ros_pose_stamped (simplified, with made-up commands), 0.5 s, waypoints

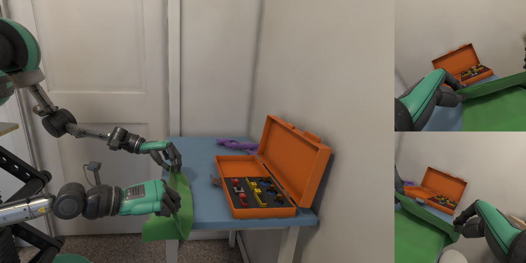R 580 -177 831, 55 33 -77, 82 -2 58, 0, tips 14 38 126, 25 49 125, 7 51 127, -10 43 56, -22 41 51. L 592 17 831, 56 -30 -77, -81 -3 -58, 0, tips 14 -38 126, 25 -49 125, 6 -52 127, -10 -43 56, -22 -42 51. Base. Camera 584 -630 1175, 11 94 -31, 99 -11 3
right_pose: {position: {x: 0.5799, y: -0.1773, z: 0.8312}, orientation: {x: 0.635, y: 0.693, z: 0.326, w: 0.097}}
right_gripper: {position: 0.0000}
right_thumb: {thumb_x: 0.0144, thumb_y: 0.0384, thumb_z: 0.1258}
right_index: {index_x: 0.0249, index_y: 0.0495, index_z: 0.1255}
right_middle: {middle_x: 0.0074, middle_y: 0.0513, middle_z: 0.1268}
right_ring: {ring_x: -0.0100, ring_y: 0.0429, ring_z: 0.0558}
right_little: {little_x: -0.0218, little_y: 0.0415, little_z: 0.0512}
left_pose: {position: {x: 0.5920, y: 0.0169, z: 0.8306}, orientation: {x: -0.641, y: 0.689, z: -0.319, w: 0.110}}
left_gripper: {position: 0.0000}
left_thumb: {thumb_x: 0.0143, thumb_y: -0.0377, thumb_z: 0.1256}
left_index: {index_x: 0.0254, index_y: -0.0489, index_z: 0.1253}
left_middle: {middle_x: 0.0060, middle_y: -0.0516, middle_z: 0.1267}
left_ring: {ring_x: -0.0103, ring_y: -0.0432, ring_z: 0.0559}
left_little: {little_x: -0.0220, little_y: -0.0417, little_z: 0.0509}
base: {forward: 0.0000, left: 0.0000, turn_left: 0.000}

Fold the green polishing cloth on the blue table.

right_pose: {position: {x: 0.5513, y: -0.1763, z: 0.8116}, orientation: {x: 0.618, y: 0.688, z: 0.354, w: 0.141}}
right_thumb: {thumb_x: 0.0159, thumb_y: 0.0537, thumb_z: 0.1210}
right_index: {index_x: 0.0221, index_y: 0.0428, index_z: 0.1228}
right_middle: {middle_x: 0.0061, middle_y: 0.0437, middle_z: 0.1230}
right_ring: {ring_x: -0.0099, ring_y: 0.0425, ring_z: 0.0559}
right_little: {little_x: -0.0214, little_y: 0.0415, little_z: 0.0512}
left_pose: {position: {x: 0.5674, y: 0.0177, z: 0.8149}, orientation: {x: -0.623, y: 0.684, z: -0.349, w: 0.146}}
left_thumb: {thumb_x: 0.0157, thumb_y: -0.0527, thumb_z: 0.1209}
left_index: {index_x: 0.0224, index_y: -0.0421, index_z: 0.1227}
left_middle: {middle_x: 0.0054, middle_y: -0.0433, middle_z: 0.1224}
left_ring: {ring_x: -0.0107, ring_y: -0.0426, ring_z: 0.0557}
left_little: {little_x: -0.0216, little_y: -0.0417, little_z: 0.0509}
